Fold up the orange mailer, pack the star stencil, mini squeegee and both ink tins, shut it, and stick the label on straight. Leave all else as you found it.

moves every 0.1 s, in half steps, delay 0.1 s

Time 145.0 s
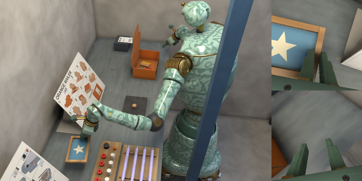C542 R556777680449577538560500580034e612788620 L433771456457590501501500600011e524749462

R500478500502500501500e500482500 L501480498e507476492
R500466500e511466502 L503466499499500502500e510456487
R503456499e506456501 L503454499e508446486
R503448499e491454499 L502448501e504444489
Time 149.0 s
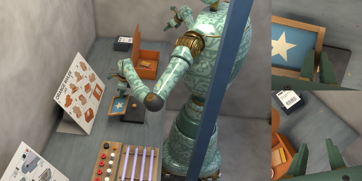C542 R556742680449577539560500580034e615752621 L483766529488599501515501599011e522714462

L557498593503506499500e474546561
L555500592501508498500e473546570
L555498592500508500500e477544577
L555498592501506503500e481544581
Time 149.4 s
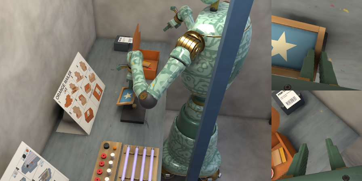C542 R556742680449577539560500580034e616752621 L495766549488599502520501598011e516723476

L555498592501506505500e485540586
L553498593504504509500e490538589
L551498592505502515500
L550498593504504516500e483512594
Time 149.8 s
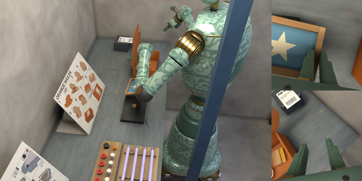C542 R556742680449577539560500580034e616752621 L508766570482598504524500597011e513732496

L547496594504504516500e473494600
L539498596504502514500e482494603
L533500600504500509500e490490605
L524498602505498507500e502488605
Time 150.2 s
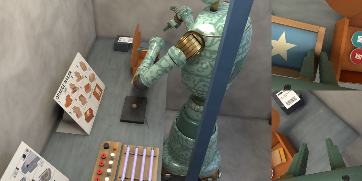C542 R556742680449577539560500580034e616752621 L517766591471595507525501597011e509733519

L516500604503496506500e518496601
L512500604502496504500e532498597
L509500604502496504500
L509500604502496504500
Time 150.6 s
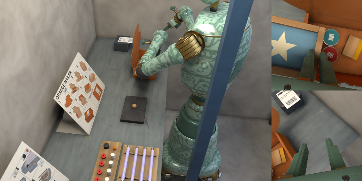C542 R556742680449577539560500580034e616752621 L521766617466594507522501598011e515730548

L510500603502496504500
L510500596502496504500
L508502586503496502500
L506502570503498502500
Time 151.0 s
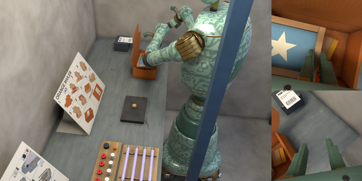C542 R556742680449577539560500580034e616752621 L524767636463593506519502598011e522726562

L504500553503498502500
L502500529
L499502509
hold
